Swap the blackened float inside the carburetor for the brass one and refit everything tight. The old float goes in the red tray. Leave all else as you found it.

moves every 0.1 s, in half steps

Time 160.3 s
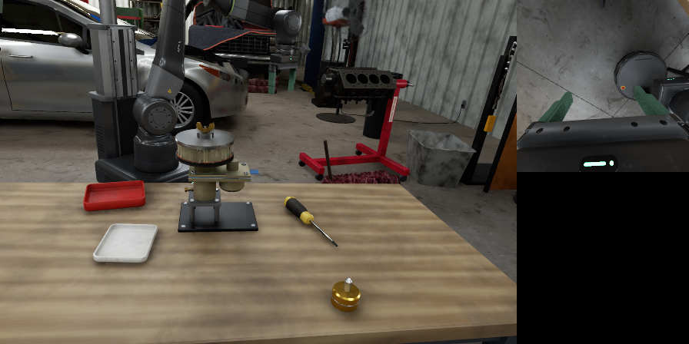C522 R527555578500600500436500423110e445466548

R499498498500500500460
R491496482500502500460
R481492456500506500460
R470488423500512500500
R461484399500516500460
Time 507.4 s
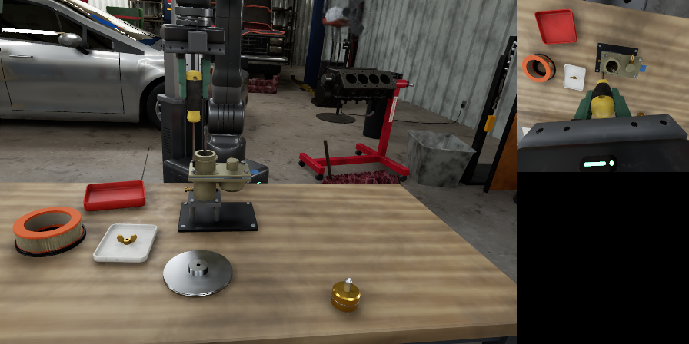C522 R472534431500600500594500535031e482465523

R499504503
R499510503
R501512502500492500500
R501508502500452500500
R501504502500408500500
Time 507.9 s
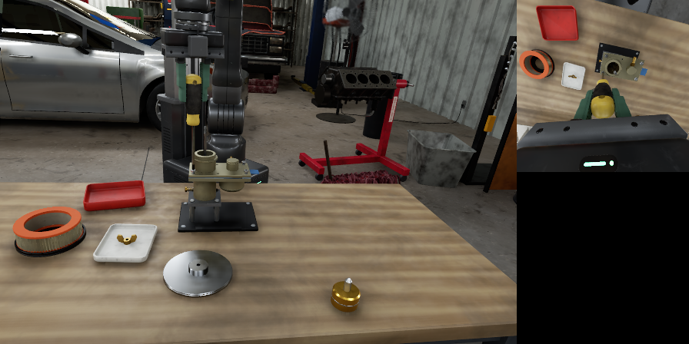C522 R472536431500600500588500548031e482465523

R501504502500386500500
R502504504500380500500
R502504504500380500500
R502504504500380500500
R501504502502380499500
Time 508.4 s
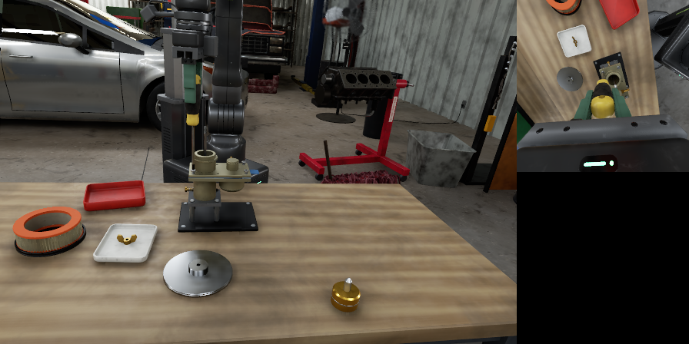C522 R472536432500600499511501599031e482465523

R501504502502380499500
R501504502502380499500
R502504504501380502500
R502504504501382502500
R501504502502382499500
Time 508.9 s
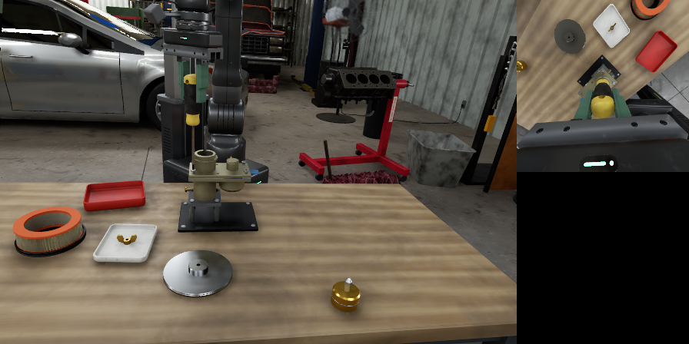C522 R472536431500600499416501554031e482465523

R501502502502380499500
R501502502503380501500
R502502504501380502500
R502502504500380500500
R499502503500380500500
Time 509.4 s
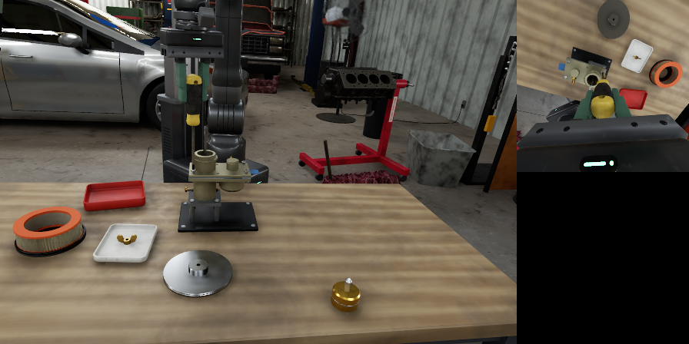C522 R472536431501600499420500441031e482465523

R501502502503380501500
R501502502501380502500
R502502504501380502500
R501502502500382500500
R501502502501382502500
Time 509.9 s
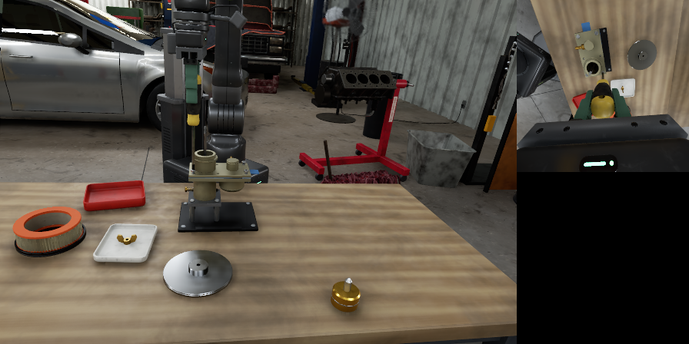C522 R472536431500600500506500400031e482465522

R501502502501380502500
R501502502500380500500
R501502502500380500500
R501502502500388500500
R502496504500430500500
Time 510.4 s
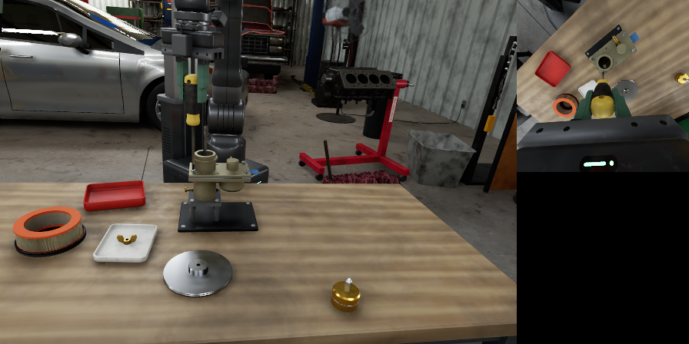C522 R472536431500600500595500468031e482465522

R501488502500482500500
R501488502500542500500
R501494502500590500500
R501498502500610500500
R501498502501614502500
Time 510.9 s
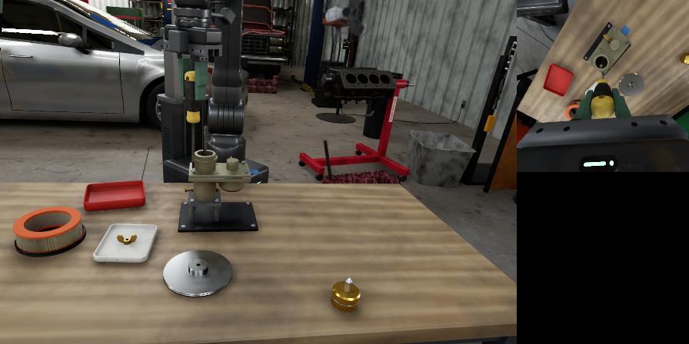C522 R472535431500600500572500431031e482465523

R499498503501614502500
R501500502500614500500
R502500504500616500500
R502498504500616500500
R500498504500614500500
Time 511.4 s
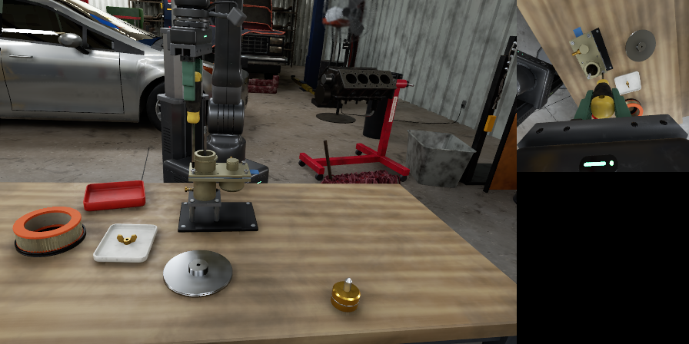C522 R472535431500600500474500403031e482465522

R499498503500614500500
R501498502500616500500
R501498502500616500500
R502498504500614500500
R502498504500614500500
